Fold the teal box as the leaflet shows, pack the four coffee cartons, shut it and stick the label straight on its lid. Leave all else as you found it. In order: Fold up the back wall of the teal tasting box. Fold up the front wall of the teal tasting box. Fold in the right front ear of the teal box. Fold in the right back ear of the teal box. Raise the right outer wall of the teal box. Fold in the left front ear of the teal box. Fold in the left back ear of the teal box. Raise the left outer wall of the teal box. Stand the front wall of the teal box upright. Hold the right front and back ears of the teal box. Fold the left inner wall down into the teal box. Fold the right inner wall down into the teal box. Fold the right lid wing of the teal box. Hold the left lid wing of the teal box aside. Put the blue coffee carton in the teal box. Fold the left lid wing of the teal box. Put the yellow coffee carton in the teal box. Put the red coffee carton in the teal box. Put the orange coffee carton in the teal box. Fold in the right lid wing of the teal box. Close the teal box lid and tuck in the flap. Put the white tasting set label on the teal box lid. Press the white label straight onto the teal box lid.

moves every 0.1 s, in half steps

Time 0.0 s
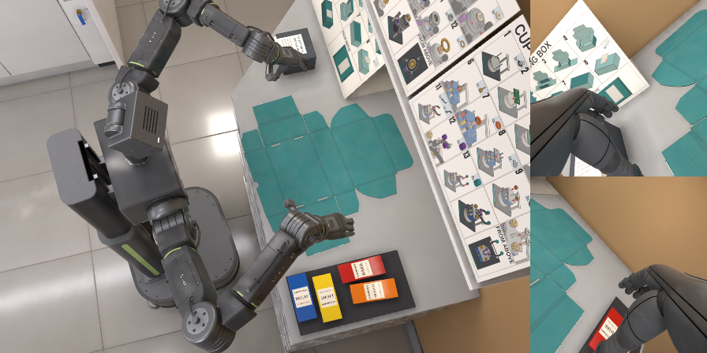C570 R537831335500600500593500536080t513490603i518589604m503590605r489590602l476588586e465800272 L515850463500600500407500464081t513510603i518411604m503410605r489410602l476412586e433818500

R497498500 L497498500
R497494500 L497496500
R497484500e501484502 L497484500e502486499
R497470500e501468502 L498470501e500470500
R496454501e501452502 L498452501e500456500
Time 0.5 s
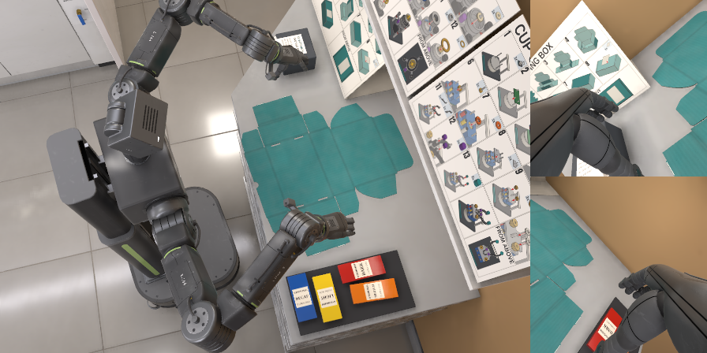C570 R537829335500600500593500536080t513490603i518589604m503590605r489590602l476588586e465798272 L515848463499600500407499464081t513510603i518411604m503410605r489410602l476412586e433815500

R496440501e501444504 L496440501e502448499
R496438501e501442504 L496438501e502448499
R498442501e502444503 L497442500e502448499
R498444501e502446503 L498444501e502448499
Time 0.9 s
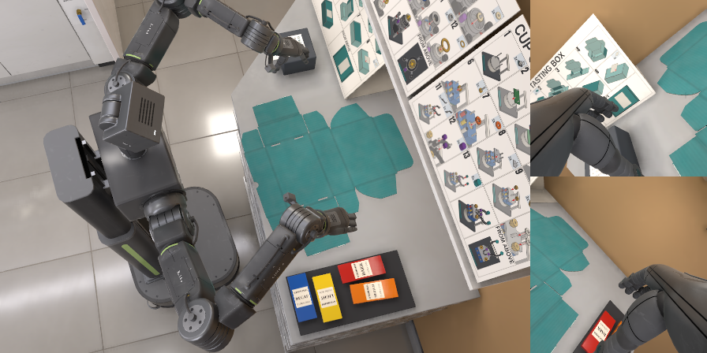C570 R537819335500600500593500536080t513490603i518589604m503590605r489590602l476588586e465789272 L515838463499600500407499464081t513510603i518411604m503410605r489410602l476412586e433806500

R498448501e501448502 L498450501e502450499
R497450500e501450502 L498450501e502452499
R497452500e501452502 L497452500e502452499
R497452500e501452502 L497452500e502454499
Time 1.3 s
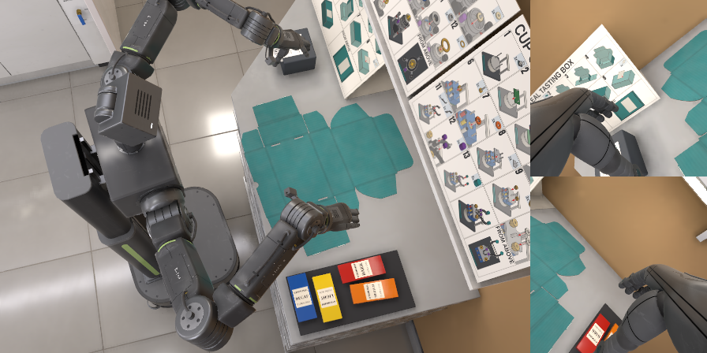C570 R537811336500600500593500536080t513490603i518589604m503590605r489590602l476588586e465780272 L515830463499600500407499464081t513510603i518411604m503410605r489410602l476412586e433798500

R497454500e503454500 L497454500e500456500
R497452500e503452500 L497452500e500454500
R497452500e503450500 L498452501e500452500
R496456501e502452499 L498458501e501454502
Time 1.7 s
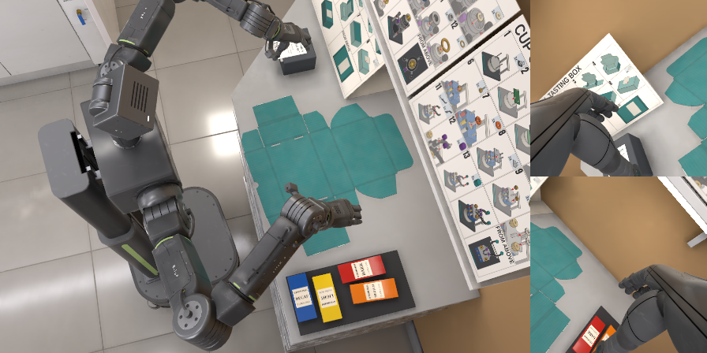C570 R537803335500600500593500536080t513490603i518589604m503590605r489590602l476588586e465772272 L515822463500600500407500464081t513510603i518411604m503410605r489410602l476412586e433789500

R496470501e502462499 L496470501e501464502
L496486501
hold
hold
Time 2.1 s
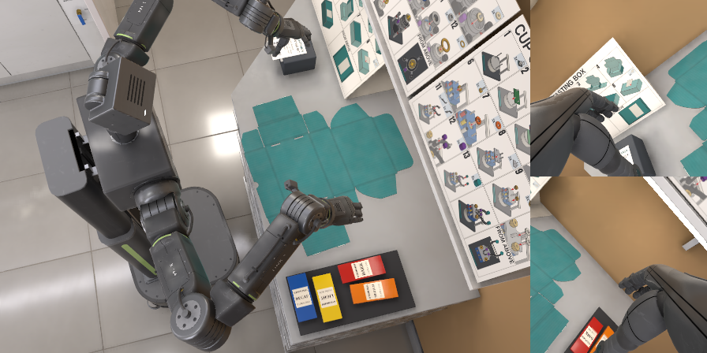C570 R537798335500600500593500536080t513490603i518589604m503590605r489590602l476588586e465767272 L515817463499600500407499464081t513510603i518411604m503410605r489410602l476412586e433785500

hold
hold
hold
L497498500 B498497497
B491487487
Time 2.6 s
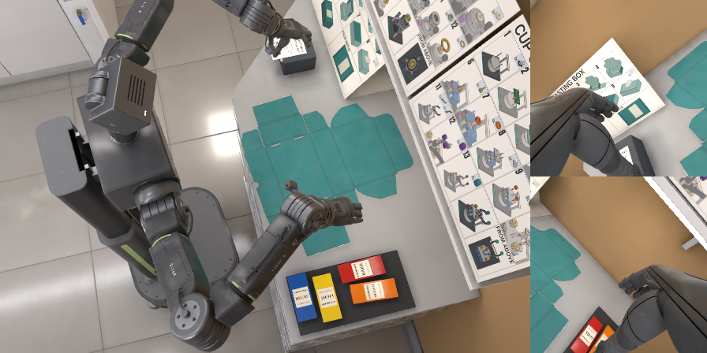C570 R537798334500600500593500535080t513490603i518589604m503590605r489590602l476588586e465767271 L515818462499600500407499464081t513510603i518411604m503410605r489410602l476412586e433785499

B482475473
B475466463
B473463461
B477468467
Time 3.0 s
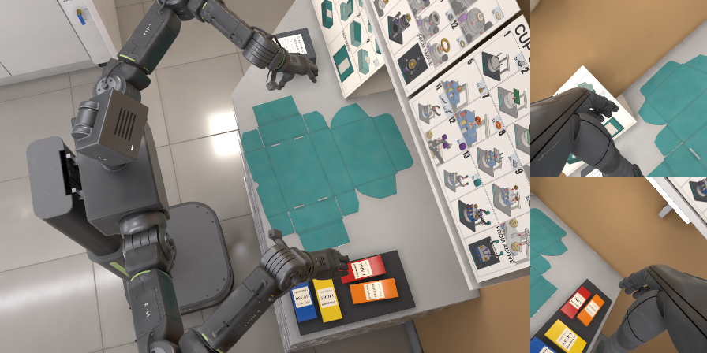C570 R526798301500600501597500526080t513490603i518589604m503590605r489590602l476588586e450768250 L518817430500600501403500474081t513510603i518411604m503410605r489410602l476412586e440785481

B487481480
hold
hold
hold
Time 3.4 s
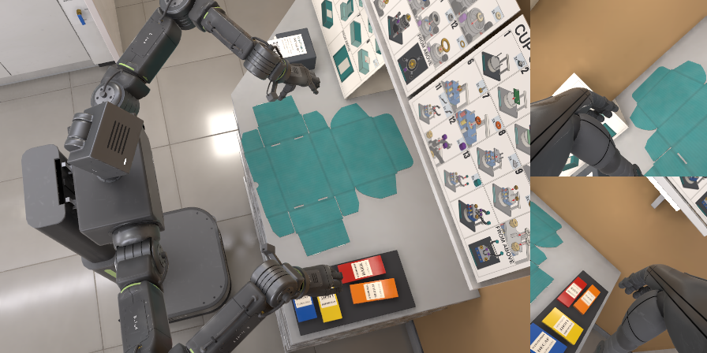C570 R524798299500600499597500524080t513490603i518589604m503590605r489590602l476588586e444766244 L519818428499600499403499476081t513510603i518411604m503410605r489410602l476412586e442785474

hold
hold
hold
hold
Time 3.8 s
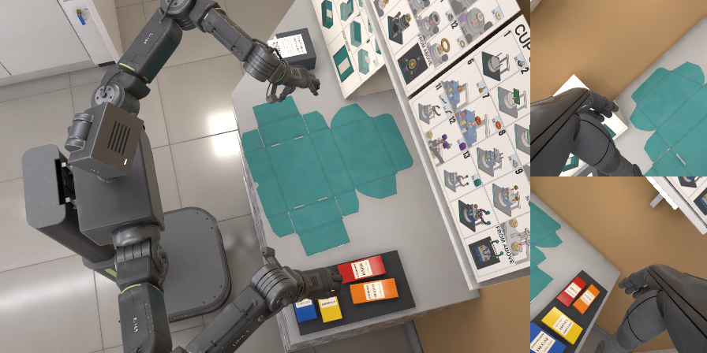C570 R524798296500600501597500523080t513490603i518589604m503590605r489590602l476588586e444768243 L519817425500600500403500476081t513510603i518411604m503410605r489410602l476412586e442785474

hold
hold
hold
hold
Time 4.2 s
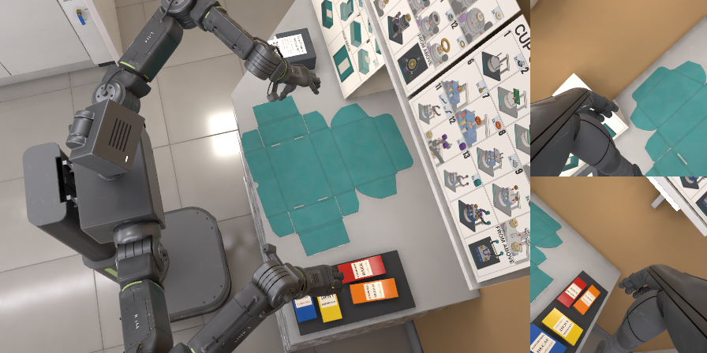C570 R524798297500600500597500524080t513490603i518589604m503590605r489590602l476588586e444767243 L519818426499600500403499476081t513510603i518411604m503410605r489410602l476412586e442785474

hold
hold
R499502496500502500500
R504508482504506499500
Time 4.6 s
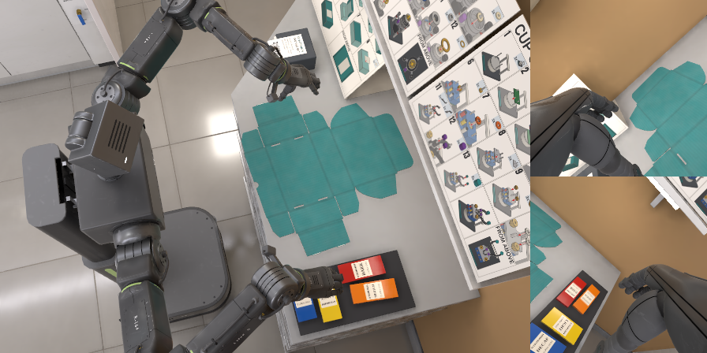C570 R524798296500600500597500523080t513490603i518589604m503590605r489590602l476588586e444767243 L519817426499600500403499476081t513510603i518411604m503410605r489410602l476412586e442785474

R511522462510512500500e497534482
R517540440516516501500e496556475
R525562426518520504500e498576471
R532588429522522506500
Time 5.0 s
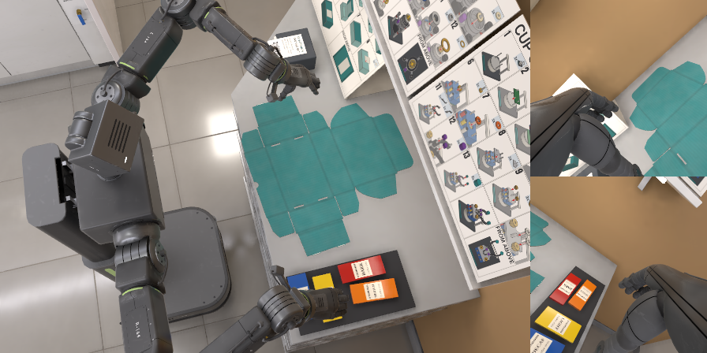C570 R528806286499599510599500513080t513490603i518589604m503590605r489590602l476588586e443777239 L519817426500600500403500476081t513510603i518411604m503410605r489410602l476412586e442785474

R537616445524520509500e520620477
R542640476524514512500e539628488
R547654520521506514500e559636506
R549660569515496516500e580636527
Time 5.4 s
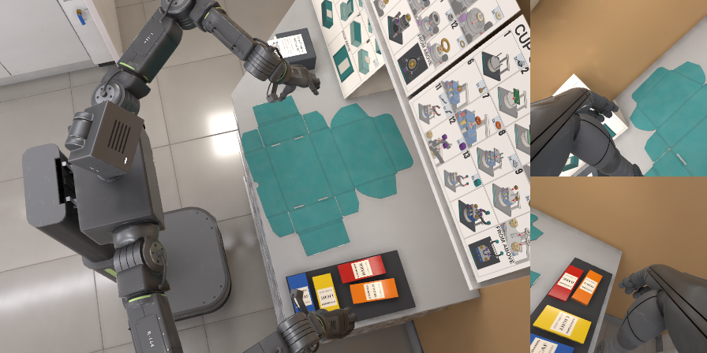C570 R536830283492597525600506506080t513490603i518589604m503590605r489590602l476588586e448798236 L519817426500600500403500476081t513510603i518411604m503410605r489410602l476412586e442785474

R549654616508486514500e600622550
R547638657498476511500e613602571
R541612682491470504500e620574587
R531586689483464498500e619546599
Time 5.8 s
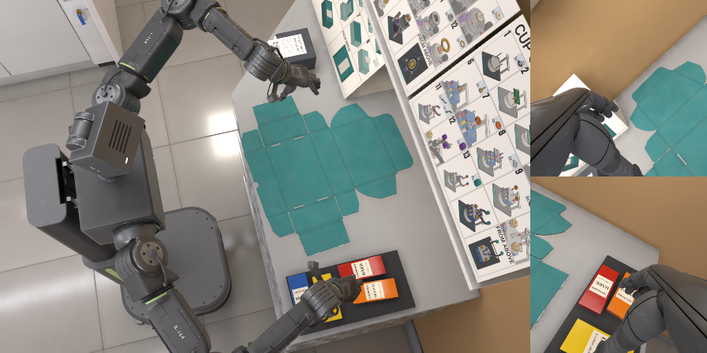C570 R544854309482596523597514520080t513490603i518589604m503590605r489590602l476588586e467817247 L519817426499600500403500476081t513510603i518411604m503410605r489410602l476412586e442785474

R522562683477462492500e609522603
R513542665473464488500e598502601
R507526640474468485500e582488593
R504512609475472484500e563482578
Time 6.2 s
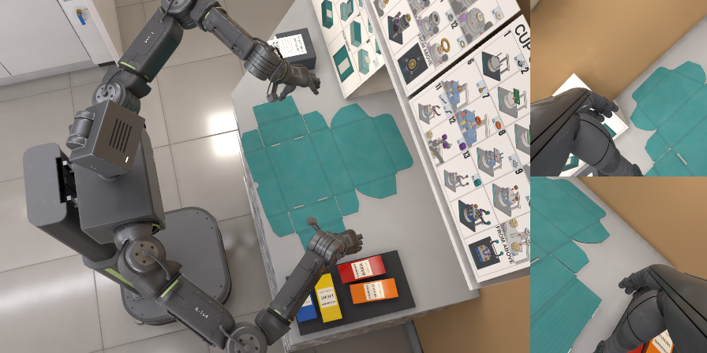C570 R547862336485599504592512538080t513490603i518589604m503590605r489590602l476588586e484819264 L519817426499600500403499476081t513510603i518411604m503410605r489410602l476412586e442785474

R503504578480478487500e545480561
R500502547487486490500e530488543
R500500523e515494524
Re506496508
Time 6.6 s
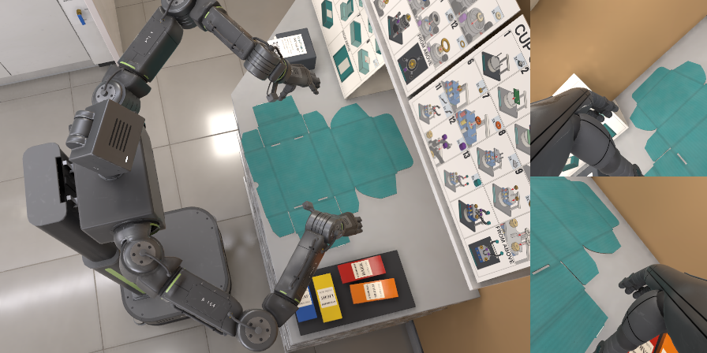C570 R548862344490599495589511545080t513490603i518589604m503590605r489590602l476588586e490816272 L519817426499600500403499476081t513510603i518411604m503410605r489410602l476412586e442785474

hold
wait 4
R497498500
R496496501
hold
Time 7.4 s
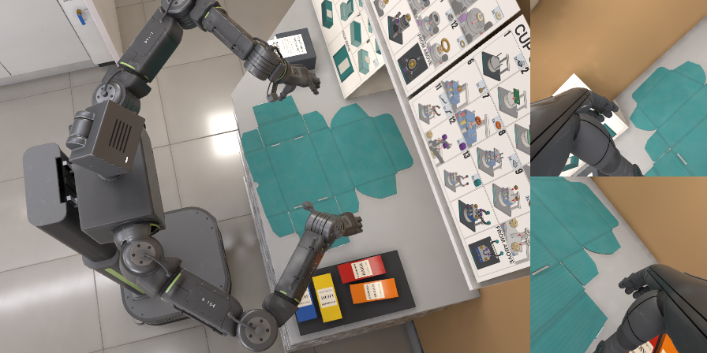C570 R548862344491599496589510545080t513490603i518589604m503590605r489590602l476588586e490816272 L519817426499600500403499476081t513510603i518411604m503410605r489410602l476412586e442785474

hold
hold
R506530501 L494538519500502503500e486502511
R512560503 L492578539e472502519
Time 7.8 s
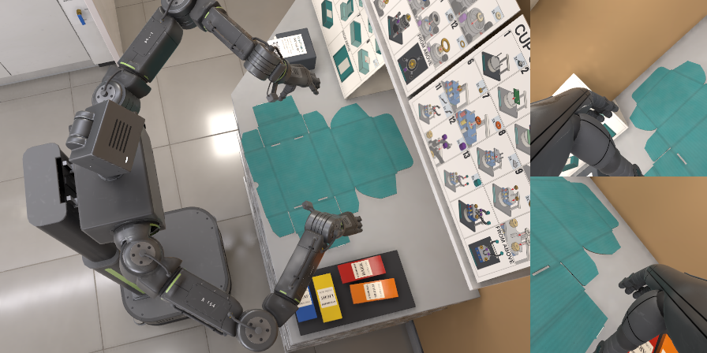C570 R548863344491599496589510545080t513490603i518589604m503590605r489590602l476588586e490816272 L519819427499600500403499477081t513510603i518411604m503410605r489410602l476412586e442785474

R516584505 L489606556499502506500e466516525
R516582508 L489612558498502504500e469534526
R511558504 L489614558498502504500e475548524
R504530502 L487614557499504506500e474554522
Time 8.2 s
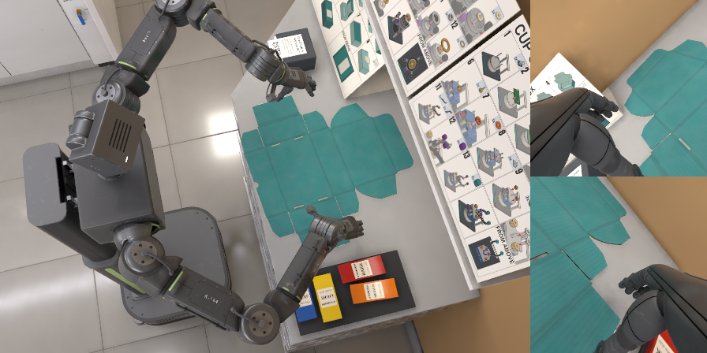C570 R551877345490599495589511545080t513490603i518589604m503590605r489590602l476588586e491821276 L517838436496600499403496478081t513510603i518411604m503410605r489410602l476412586e436789479

R500508500499500498500 L487612557e480558517
L486612555499502506500e482554513
L487612557498502504500e481544512
L487616557499502506500
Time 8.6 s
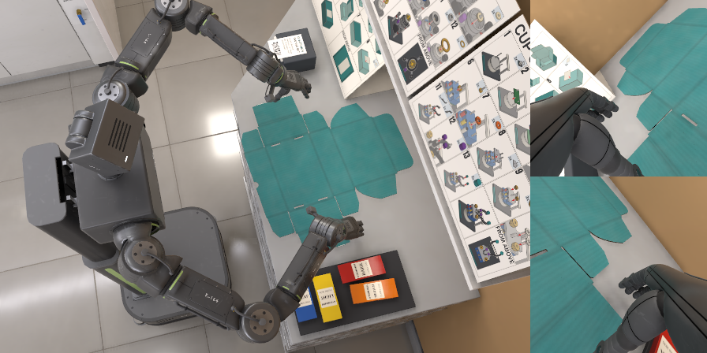C570 R551878346491599495589511545080t513490603i518589604m503590605r489590602l476588586e491822276 L515858446493600498402492480081t513510603i518411604m503410605r489410602l476412586e432798482

L490614557501504504500
L489606553501502504500
L492572536
L493536518500500500500
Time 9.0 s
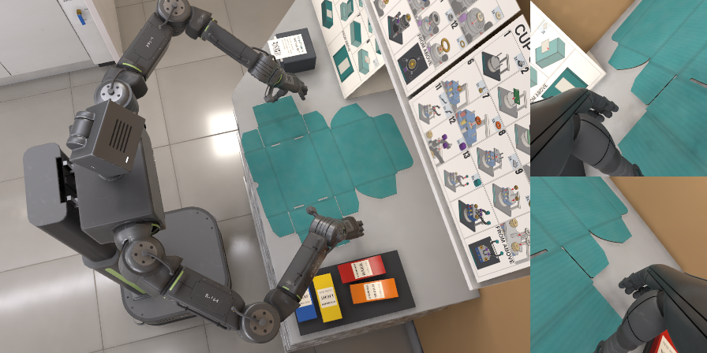C570 R551878346491599495589511544080t513490603i518589604m503590605r489590602l476588586e491822276 L514876456490599498402489481081t513510603i518411604m503410605r489410602l476412586e430805482

hold
hold
hold
hold
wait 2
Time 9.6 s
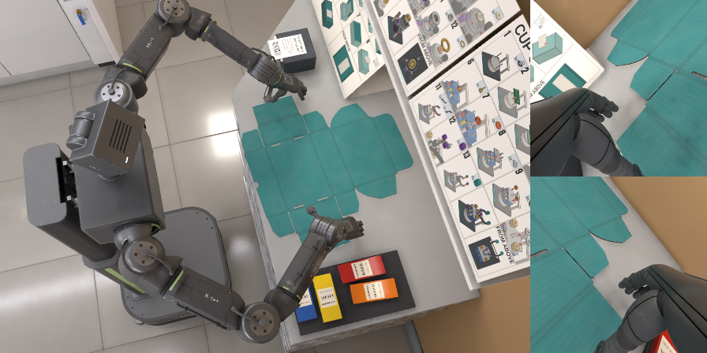C570 R551878346491599495589511545080t513490603i518589604m503590605r489590602l476588586e491822276 L514878456490599498402490482081t513510603i518411604m503410605r489410602l476412586e430806482

L497496500
hold
hold
hold
R496526498 L495526496
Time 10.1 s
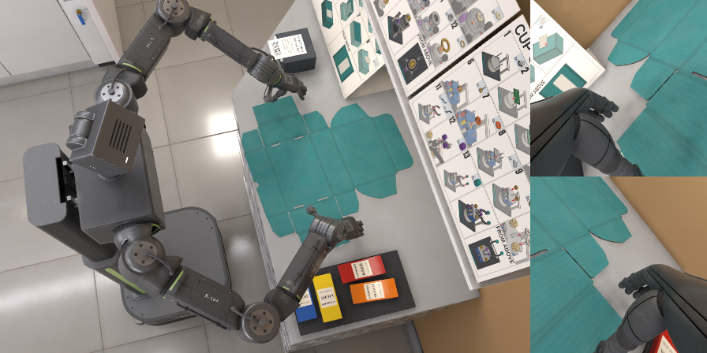C570 R551878346491599495589511545080t513490603i518589604m503590605r489590602l476588586e491822276 L514878456490599498402490482081t513510603i518411604m503410605r489410602l476412586e430806482

R489550496 L489550496
R467548490500502500500 L468548491500502500500
R442524486 L446526485500504500500
R416510481501506502500 L422506483500508500500
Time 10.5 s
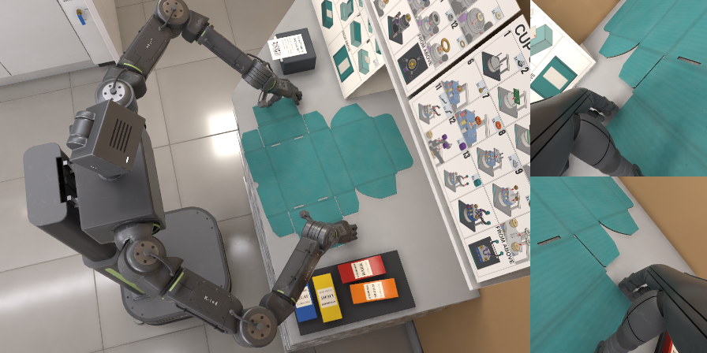C570 R546884344492600495589509544080t513490603i518589604m503595604r489590602l476588586e489825274 L508884455491600499402491483081t513510603i518411604m503406604r489410602l476412586e428809483

R402508479500506503500m501494502 L408504484498510501500e438492521
R397508479500508503500m501492502 L402504486500512503500m500505501
R396506481498508504500m501491502 L405504486498512504500m500505501
R396506481499508506500m500490502 L420504487m500506502
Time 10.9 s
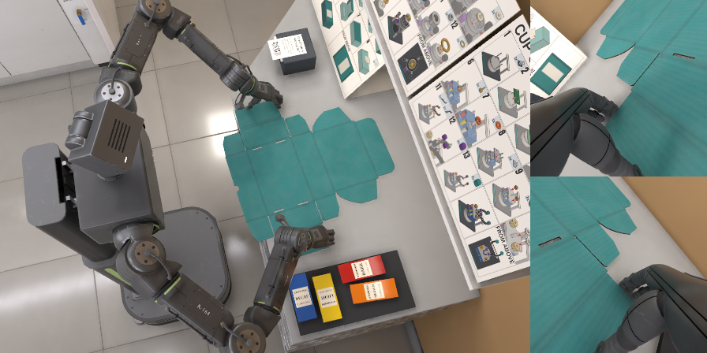C570 R529884341493600496592508539080t513490603i518590604m503593604r489590602l476588586e482826265 L492884452491600499401491490081t513510603i518410604m503408604r489410602l476412586e416808487

R398506481499508506500m500491503 L442504489
R415506483m500491503e477496472 L464504492
R436506485 L482498496i500501501m501507502
R463508490m501491502 L497464500
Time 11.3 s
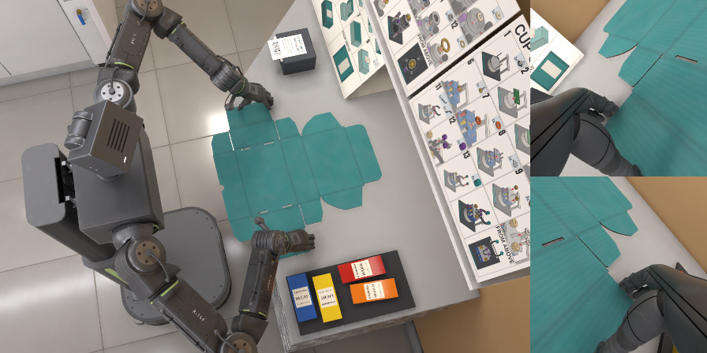C570 R515884338493600497593508537080t513489603i518590604m503592605r489590602l476588586e477825259 L487884451491600499401491490081t513510603i518411604m504411606r489410602l476412586e410808488

R481502494498500507500i500499501 L506430501
R494468499m501490502 L506432501m500500499
R500434500 L502460499i500498499m499497499
R504432499m500498500 Lm499496499
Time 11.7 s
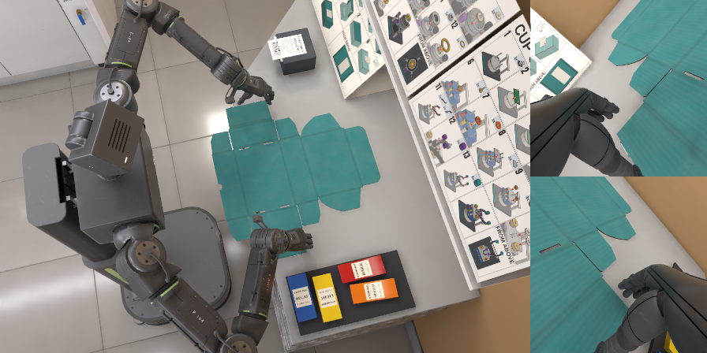C570 R515877338491600496593510537080t513489603i518587605m504583607r489590602l476588586e477824258 L488874452490599499401489490081t513511603i518414605m503412606r489410602l476412586e408805488

Rm499505499 L499496498
R500486500i500502499m499507499
hold
hold
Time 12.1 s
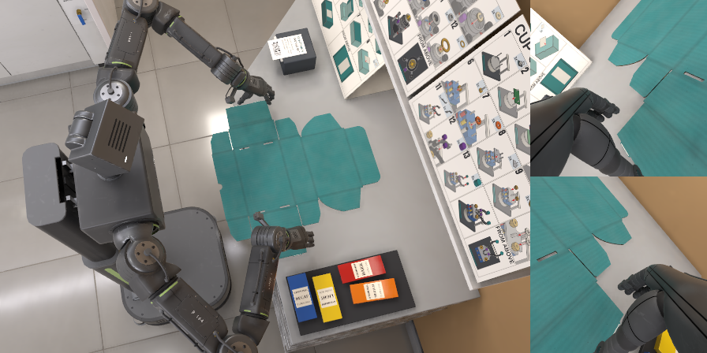C570 R515874338490599496592511537080t513489603i517585605m503589606r489590602l476588586e478822258 L488874452489599499401489490081t513511603i517415605m503411605r489410602l476412586e408805488

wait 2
Lm500501500
Li499496499m500512500r500507501l500501501
Li497496499m500535490r500532497l501517506
Li496497499m501546470r501553476l505544499
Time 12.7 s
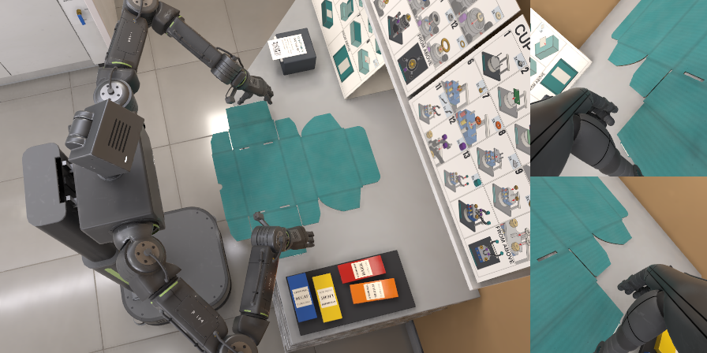C570 R515874338490599496592511537080t513489603i517585605m503590606r489590602l476588586e478822258 L488874452489599499401489490074t513511603i516412604m503436601r490432602l477423590e408805488

Lm502537460r502546460l506552476
Lm502517469r501522459l504535460
Lm501505485l501511469
Li499500500r500500493l500499486
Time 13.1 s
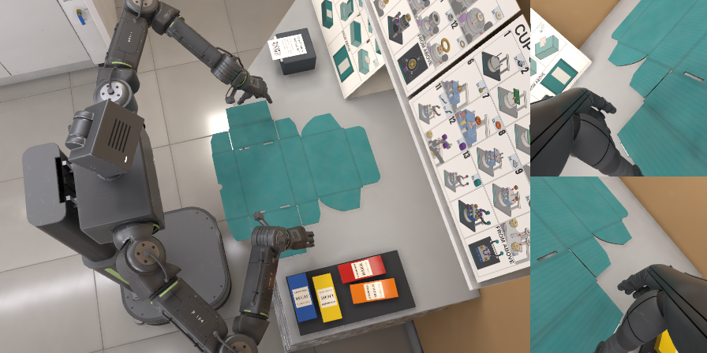C570 R515874338490599496592511537080t513489603i517585605m503590606r489590602l476588586e478822258 L488874452489599499401489490061t513511603i513411604m505463563r491466557l482468554e408805488

Lr500500498l500500496
Rt518510500i501508497m500490500r500492501l500491505 Lr500500498l501500497
Rt519518501i502507497m500483501r499483503l498488506
Rt517531501i502507498m499484501r498483502l496485506
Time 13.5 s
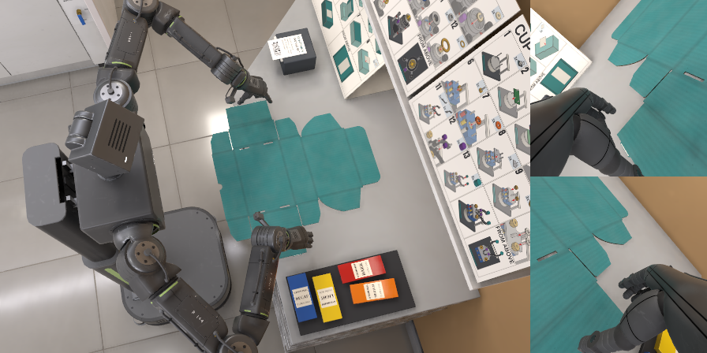C570 R515874338490599496592511537069t529502604i519589604m503577606r489578604l475578591e478822258 L488874452489599499401489490061t513511603i513411604m505464563r491466556l482467550e408805488

Rt509536497i502507497m500484499r498483501l497485504
Rt505538490i501507497m500484497r499483499l499485503
Rt502538484i501508496m501484497r501484498l501485501
Rt498533478i501508496m501485495r502484496l503486500
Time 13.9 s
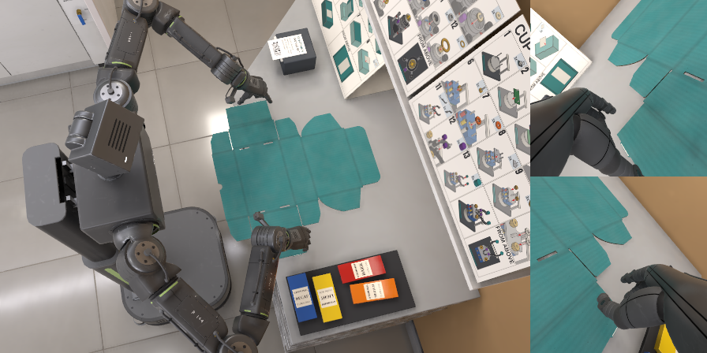C570 R515874338490599496592511537017t536548594i520599600m503558604r488557603l473559594e478822258 L488874452489599499401489490061t513511603i513411604m505464563r491466556l482467550e408805488

Rt496527476i501506496m501486494r502485495l504486499
Ri500506496m500486493r502486494l505487497
Ri500508494m500487492r502486493l505487496
Rt501502496i501509493m500488491r502487492l505488495
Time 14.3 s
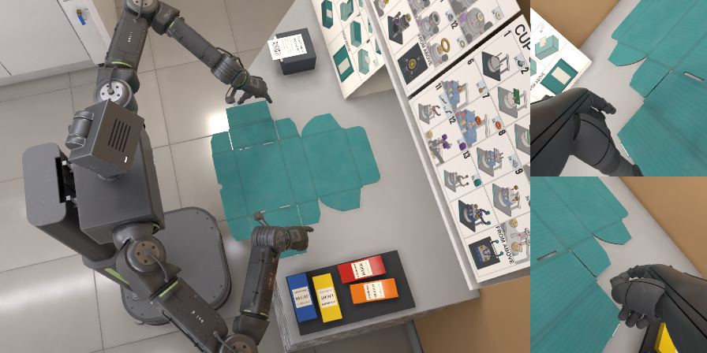C570 R515874338490599496592511537000t533570573i521608594m503540594r491539595l481543591e478822258 L488874452489599499401489490061t513511603i513411604m505464563r491466556l482467550e408805488

Rt502500498i501509493m501489490r501488491l504490495
Rt503501498i501509492m501490490r502489490l503493496
Rt503501498m500491489r501490489l505496496
R504500495502494496500t504501498m500493489r501492490l505496496 L498498477496502498500t500495501i500505501
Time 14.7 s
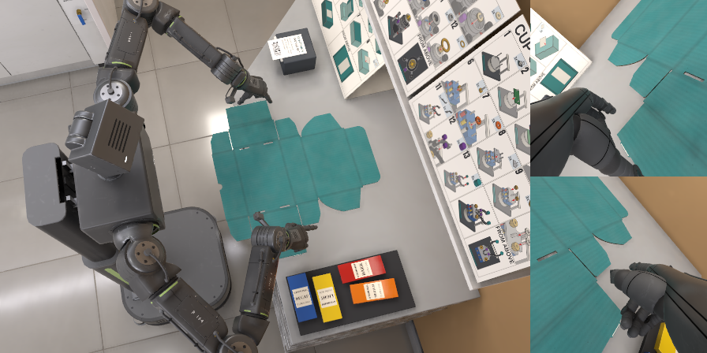C570 R515874338490599496592511537000t536571570i522618585m505527581r492525583l479535587e478822258 L488874451489599499401489490061t513510603i513411604m505464563r491466556l482467550e408805488

R513504488505480494500t504501497i500501498m500496491r501495491l506496496 L498500437488504494500t500491500i500510499
R521510482510468490500t502499499m500499493r500498493l505496496 L500500400480504490500t500489495i500511495
R526512478512460489500t496498502i500501498m500500494r500499494l504498496 L500502380476504488500t500494496
R528512477513458488500i500503497m500501495r500500495l503499497 L500502373474506489500t500495494i500504494e553514491
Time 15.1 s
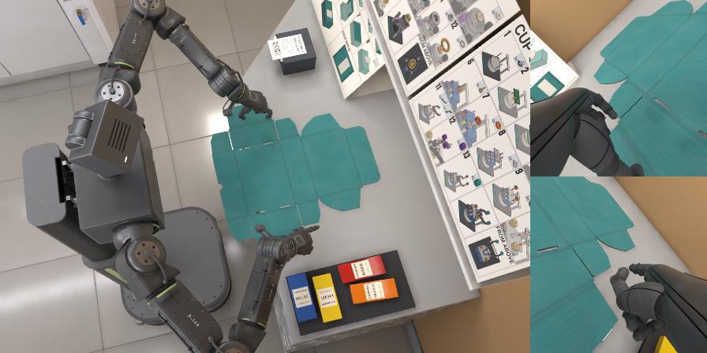C570 R518876336495600499586505551000t538571569i522616586m504525572r493522574l483530582e474820254 L488874438494599490400493493043t513499601i513424600m505464563r491466555l482467550e412807488

R530510477512458486500t497499502m500501495r500500495l503499497 L498502374473506488500t500496499i500502500
R530510477512460486500t498499501m500502495r500501495l503499496 L498502377473506488500t500490499i501509499m500500498r500500498l500500498
R529510478512460486500i500500499m500502496r500501495 L498502377473506488500t500499498i500500499m500500499r501500500l500500499
R528510477513460488500m500502496r500501495l503500496 L499502376474506489500
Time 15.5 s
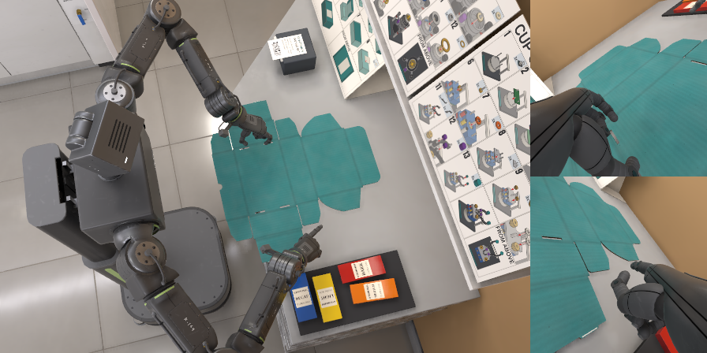C570 R525878332503600506568493573000t534570571i522619584m504527565r493523567l484528578e471818250 L489875413501596473400501498035t513493598i513429598m505463562r492466555l482467549e422811485

R528510477513460488500t499500501i500499501m500502496r500501496l503499496e495486494 L499502376474506489500m500500501r500500501l500500501
R530510480513460488500m500502496r500502496l503499496e503490500 L499502376473506488500
R531512484513460488500r500502496l503499496e512496509 L498504377473506488500
R532514496514460489500r499502496l503500496e515516516 L497518400479504486500
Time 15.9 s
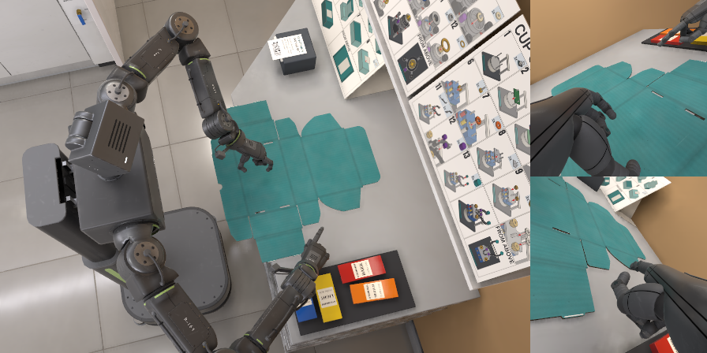C570 R530881329507599516547483586000t533570572i522618584m504530561r493525561l485527574e470816249 L489876390506591459400507501039t513496597i513425598m505464563r492466555l482467550e433820478

R531516504516460491500r499502496l502500496e518532524 L496540441489502486500
R530518513518460494500r499502496l502500496e522546533 L496552478498500481500
R529518516518458494500l502500496 L493550498502500476500
R529518518519458496500r500501499l502500496 L493540500506500471500
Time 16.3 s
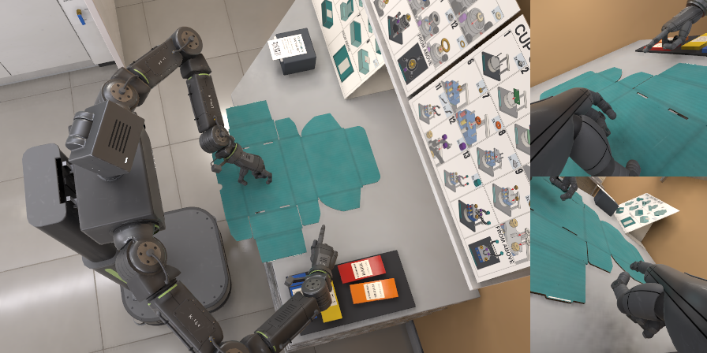C570 R536884331505596527524473593000t533570572i522618584m504530561r492527556l485527570e474823254 L489883385516589457402519501039t513496597i513425598m505463563r492466555l482467550e434831474

R529518518519458496500l502500495 L491530502508500467500
R530518517519460496500 L493520500508500471500
R532520516518460494500l501500495
R526516515515468496500l501500495 L500510500501500492500t498502501
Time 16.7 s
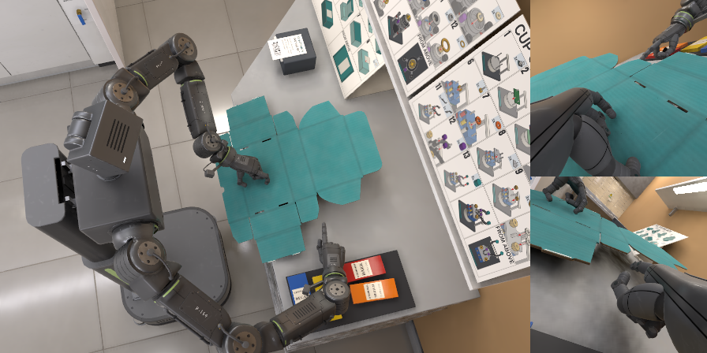C570 R540887334500593537503463593000t533570572i522618584m504530561r492528556l485527566e480832266 L488885385529587461405532503038t515494596i513424597m505464563r492466555l482467550e430837473

R516510511509480498500 Lt497503501
R505504504503492498500l501500497
Lt496503501i499501500
hold
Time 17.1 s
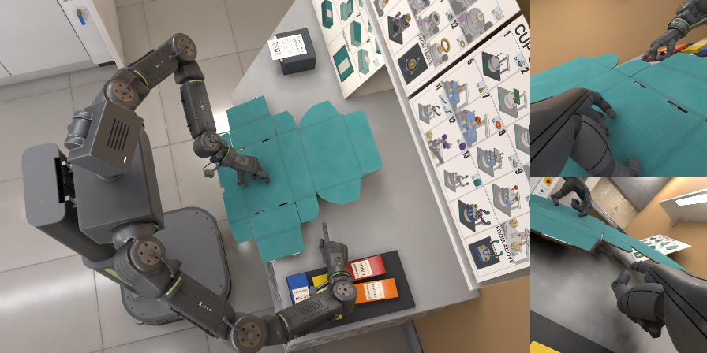C570 R542888335498591541495459591000t533570572i522618584m504530561r492528556l484527562e483834271 L488885385530587460406533503038t515494595i513425597m505463563r492466555l482467550e429837473

R500498500 Lt495504502
Li499502500
hold
R501500502 Lt495505502
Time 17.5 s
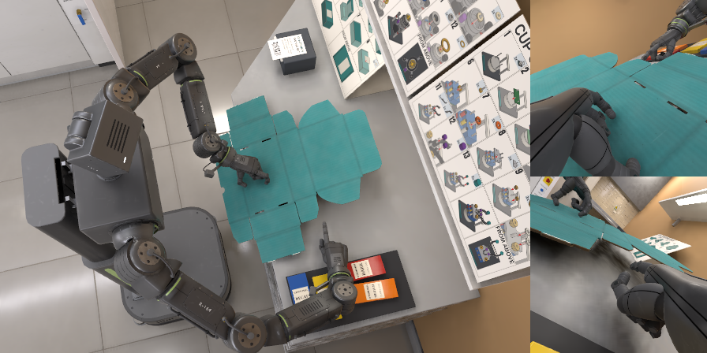C570 R542888335498591541495459591000t533570572i522618584m504530561r492528556l484527561e483834271 L488885385530587460406533503038t514495596i512425597m505464563r492466555l482467550e429837473

hold
R501498502 L501512502t495505501i500502501
R501498502
Lt495506501
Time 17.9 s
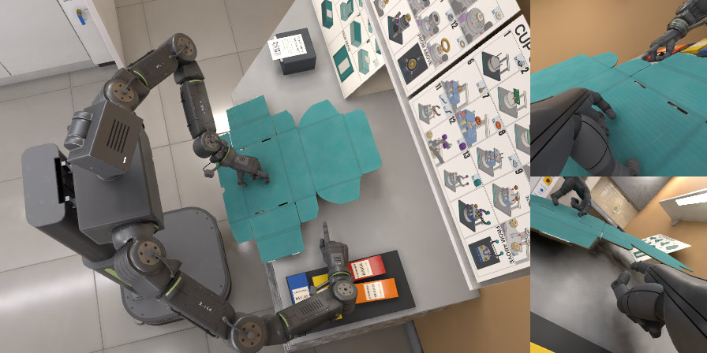C570 R543888335498591541495459591000t533570572i522618584m504530561r492528556l484527561e483834272 L488885385530587460406534503038t514495597i513425597m505463563r492466555l482467550e429837473

Lt494506501
R499500506
R498506527500492500500
R494512552501484502500 Lt493507501
R491512574503478500500 Lt493507500
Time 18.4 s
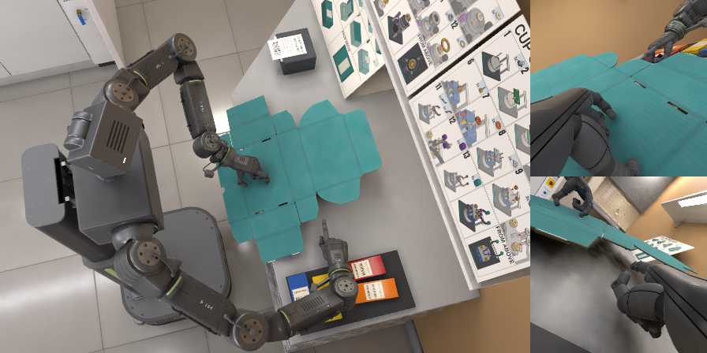C570 R542889339496591541491459591000t533570572i522618584m504530561r492528556l484527561e485835275 L488885385530587460406534502038t513495597i513425597m505463563r492466555l482467550e429837473

R489510586503476500500e531506572
R489504586502478499500
R490500580500482497500 Lt493507500
R491498574499484496500
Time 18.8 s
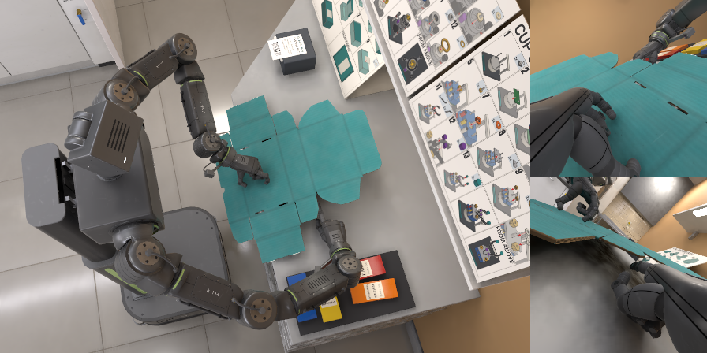C570 R541890354490591541479458588000t533570572i522618584m504530561r492528556l484527561e489836287 L488885385530587460406534502038t514495596i513426597m505464563r492466555l482467550e430837473

R491498569499486496500 L500512500501500502500t492508500
R494498549500490497500 L501514502498500511500e513490498
L504516502495500524500i499501501
L504520502494500532500
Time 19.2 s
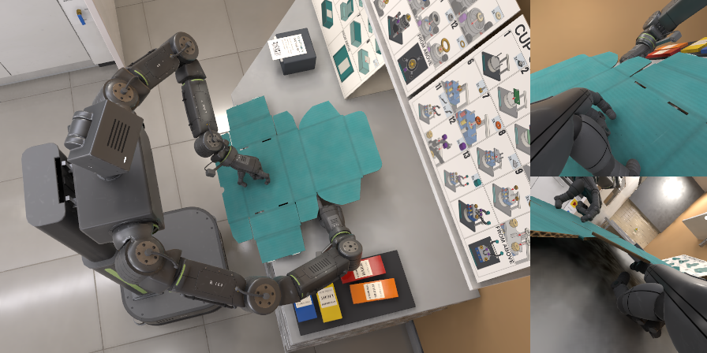C570 R540890363489591541473458587000t533570572i522618585m504530561r492528556l484527561e491837295 L488885385527587459405530502038t513495596i513426597m505463563r492466555l482467550e431835473

Ri501500499 L504522502494500535500
Ri501501498 L504524502492500536500
Ri502503496 L505526504493500538500i499501502
Ri501506493 L505528504493500540500t494504499
